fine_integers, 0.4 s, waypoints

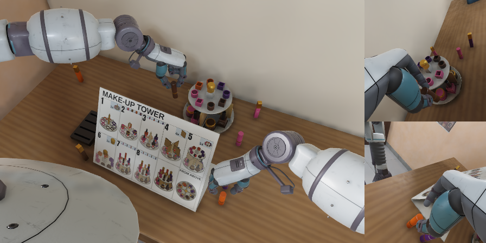R 492 -133 110, -3 4 -100, -40 91 5, 21, tips 21 29 153, 23 87 155, 9 54 93. L 757 154 212, 2 -5 -100, -60 80 -5, 6, tips 21 -37 153, 25 -71 155, 9 -56 79. Base. Camera 134 -163 923, 54 25 -80, 40 -91 -1
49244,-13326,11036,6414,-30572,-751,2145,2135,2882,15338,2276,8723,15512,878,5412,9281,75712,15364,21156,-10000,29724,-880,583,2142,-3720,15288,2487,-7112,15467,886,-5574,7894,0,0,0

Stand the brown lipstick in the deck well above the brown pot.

49161,-13291,10801,6396,-30557,-805,2138,2161,2910,15373,2273,8705,15512,843,5437,9238,77022,5755,23190,-9269,29896,-948,0,2578,-5529,14783,2739,-5480,14854,888,-5565,7889,0,3,-1
